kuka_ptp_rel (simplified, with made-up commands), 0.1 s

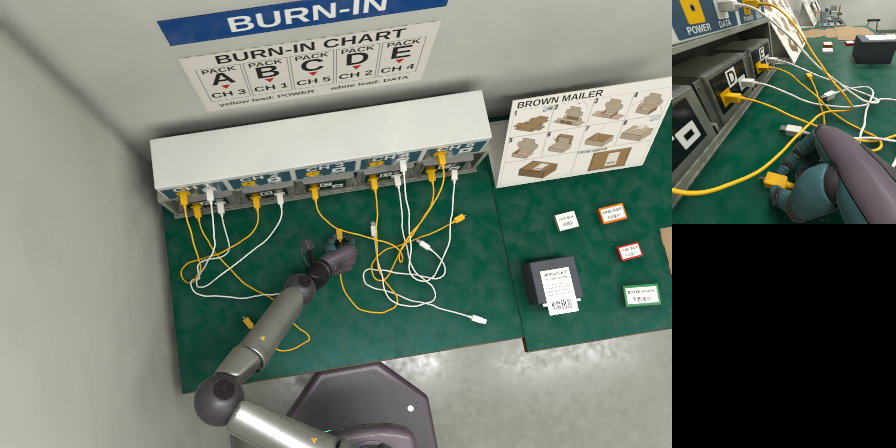R joints -52 87 -52 94 2 10 149, 620 -28 16, 64 -5 -77, -7 -100 0, 3, tips 15 33 124, 16 59 125, 6 44 72, -10 41 64, -21 39 57. Torso joints 698. Base. Camera 363 34 1581, 18 -4 -98, -17 -99 0

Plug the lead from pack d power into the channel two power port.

PTP_REL {A1 -1.11, A2 -1.30, A3 -0.17, A4 2.31, A5 0.03, A6 -0.64, A7 -0.39}
GRIP(0.0)
SET_middle({middle_x 0.0, middle_y 0.2, middle_z -1.8})
SET_ring({ring_x 0.0, ring_y -0.1, ring_z -1.9})
SET_little({little_x 0.8, little_y 1.1, little_z -1.3})
